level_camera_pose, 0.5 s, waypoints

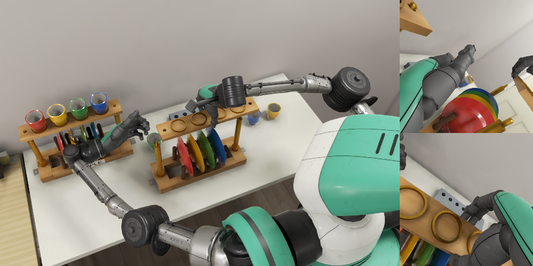R 39 847 707, 1 100 0, -39 0 92, 51, tips 15 12 124, 24 78 126, 7 78 125, -10 42 56, -22 42 51. L -146 931 691, 98 -1 -18, -18 0 -98, 0, tips 64 -95 80, 23 -80 105, 5 -84 111, -13 -78 106, -32 -69 91. Base. Camera 1946, 1 80 60, 100 -2 0
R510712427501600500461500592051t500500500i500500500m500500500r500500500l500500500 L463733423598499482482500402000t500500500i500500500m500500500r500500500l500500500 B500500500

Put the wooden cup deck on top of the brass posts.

R503717424500600500461500592037t501518497i500490499m499490498 L464733423598499482482500402000r500501500
